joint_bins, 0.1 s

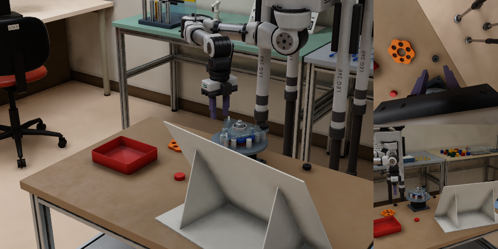R joints 85 90 -84 137 -86 94 -15, 554 -91 888, 0 1 -100, -92 38 0, 38. Torso joints 602. Base. Camera 2000 778 1591, -75 -52 -40, -56 83 -1

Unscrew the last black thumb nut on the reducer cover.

121 135 133 127 136 127 175 88 128 128 128 128
